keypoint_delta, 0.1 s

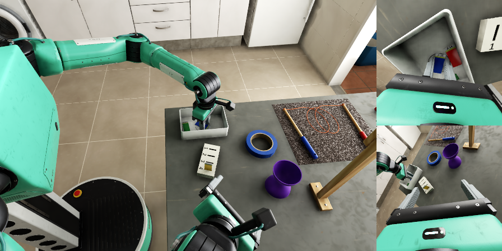R 93 490 178, 41 63 66, 66 30 -69, 110. L 45 691 561, 0 100 1, -54 1 -84, 24. Camera 1507, -2 78 63, 100 3 0

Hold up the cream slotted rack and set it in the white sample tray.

R497510542509521473474494524 L500482501507501508495501490
